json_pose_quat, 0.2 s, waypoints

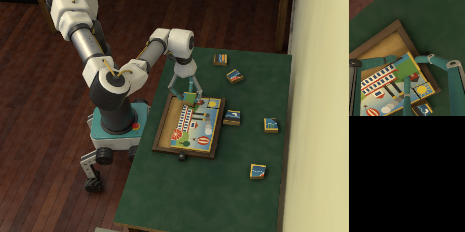R 393 -256 51, 1 0 -100, 97 26 1, 49, tips 0 -32 199, 23 14 199, -29 18 199. Base. Camera 470 -1375 1354, -8 62 -78, 99 0 -10
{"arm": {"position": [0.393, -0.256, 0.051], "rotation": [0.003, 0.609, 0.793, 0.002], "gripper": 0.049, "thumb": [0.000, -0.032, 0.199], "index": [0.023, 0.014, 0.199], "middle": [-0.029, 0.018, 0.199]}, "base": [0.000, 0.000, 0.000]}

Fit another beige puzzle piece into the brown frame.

{"arm": {"position": [0.396, -0.259, 0.043], "rotation": [0.007, 0.606, 0.795, 0.004], "gripper": 0.034, "thumb": [0.000, -0.027, 0.198], "index": [0.022, 0.013, 0.199], "middle": [-0.022, 0.011, 0.198]}}
